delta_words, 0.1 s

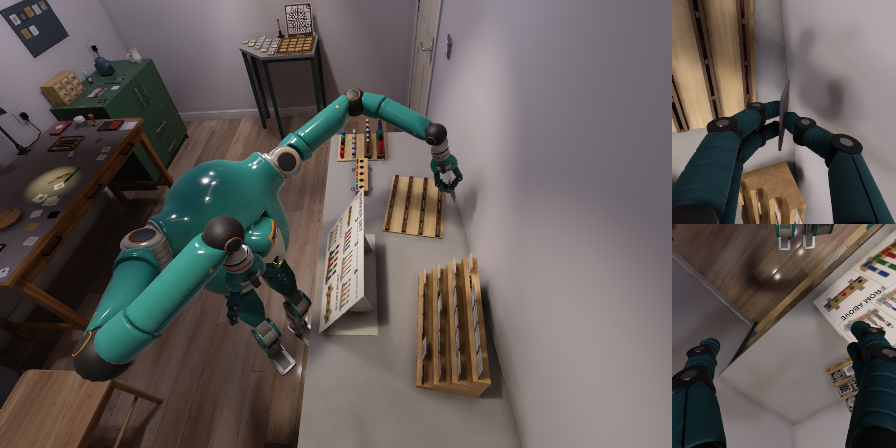R -240 675 368, 0 100 0, 69 0 73, 126, tips 0 -75 146, 12 74 147, -12 74 147. L 353 853 888, 35 93 -9, 91 -36 -21, 0, tips 0 6 144, 12 -7 146, -12 -7 146. Base. Camera 1041, -6 76 65, 100 8 0

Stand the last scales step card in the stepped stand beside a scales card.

R right 0 L left 5 up 16 near 51 ccw 1t500474484i500524487m500522488
